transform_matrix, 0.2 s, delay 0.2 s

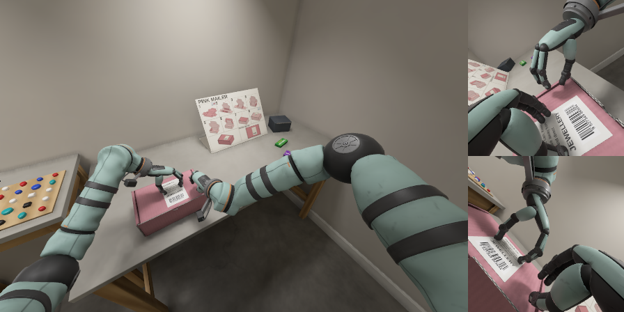R 558 130 100, 43 34 -84, 65 53 55, 20, tips 13 23 104, 17 55 105, 3 56 106. L 554 217 90, -14 -15 -98, -61 79 -4, 46, tips 13 -10 104, 18 -69 105, 3 -68 105. Base. Camera 170 -1 545, 78 -2 -62, -2 -100 0
right matrix: -0.632 0.647 0.426 0.558 0.775 0.531 0.344 0.130 -0.004 0.548 -0.837 0.100; gripper: 0.020; thumb: 0.013 0.023 0.104; index: 0.017 0.055 0.105; middle: 0.003 0.056 0.106
left matrix: -0.781 -0.608 -0.139 0.554 -0.590 0.793 -0.153 0.217 0.203 -0.037 -0.978 0.090; gripper: 0.046; thumb: 0.013 -0.010 0.104; index: 0.018 -0.069 0.105; middle: 0.003 -0.068 0.105
base: 0.000 0.000 0.000

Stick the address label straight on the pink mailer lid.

right matrix: -0.633 0.647 0.425 0.560 0.774 0.529 0.347 0.131 0.000 0.549 -0.836 0.091; gripper: 0.021; middle: 0.003 0.057 0.106
left matrix: -0.779 -0.609 -0.149 0.577 -0.592 0.793 -0.147 0.232 0.207 -0.026 -0.978 0.088; gripper: 0.049; middle: 0.002 -0.075 0.107
